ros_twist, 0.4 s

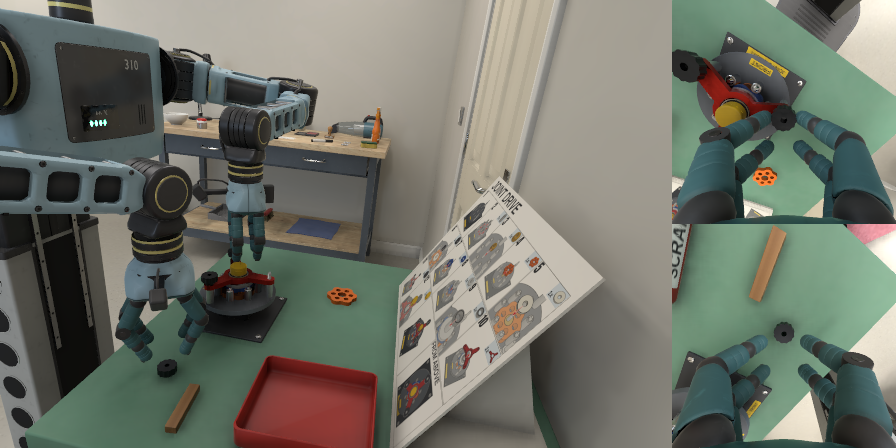R 336 -193 44, 0 0 -100, -81 -59 0, 33, tips 19 -25 131, 19 25 131, -19 24 131, -19 -24 131. L 352 21 99, 0 1 -100, -55 84 0, 23, tips 19 19 131, 19 -20 131, -19 -19 131, -19 19 131. Base. Camera 647 -584 403, -20 92 -34, 97 24 9

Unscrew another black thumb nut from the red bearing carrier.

right_twist: {linear: {x: 0.000, y: 0.000, z: 0.000}, angular: {x: 0.00, y: 0.00, z: 0.00}}
right_gripper: {position: 0.033}
right_thumb: {thumb_x: 0.000, thumb_y: 0.000, thumb_z: 0.000}
right_index: {index_x: 0.000, index_y: 0.000, index_z: 0.000}
right_middle: {middle_x: 0.000, middle_y: 0.000, middle_z: 0.000}
right_ring: {ring_x: 0.000, ring_y: 0.000, ring_z: 0.000}
left_twist: {linear: {x: -0.035, y: 0.019, z: 0.000}, angular: {x: 0.00, y: 0.01, z: 2.18}}
left_gripper: {position: 0.004}
left_thumb: {thumb_x: 0.000, thumb_y: -0.048, thumb_z: -0.023}
left_index: {index_x: 0.000, index_y: 0.074, index_z: -0.037}
left_middle: {middle_x: 0.000, middle_y: 0.071, middle_z: -0.035}
left_ring: {ring_x: 0.000, ring_y: -0.072, ring_z: -0.035}
cmd_vel: {linear: {x: 0.000, y: 0.000}, angular: {z: 0.000}}
